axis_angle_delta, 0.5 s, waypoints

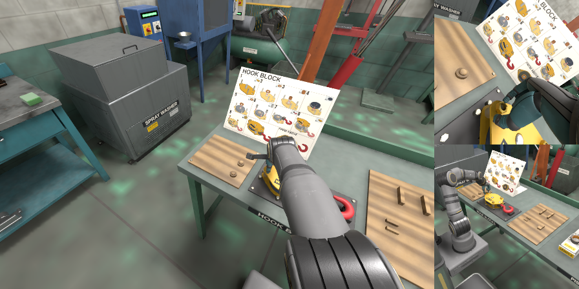R 469 268 66, -3 0 -100, 98 18 -3, 16, tips 12 20 104, 13 60 105, 6 37 61. Base. Camera 9 203 589, 61 38 -69, 53 -85 0

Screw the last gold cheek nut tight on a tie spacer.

position: 0.2 0.1 0.6; rotation: 0.02 -0.02 1.00 64.3; gripper: 1.6; thumb: 0.0 0.0 0.0; index: 0.0 0.0 -0.1; middle: 0.0 0.0 0.2
base: 0.0 0.0 0.0
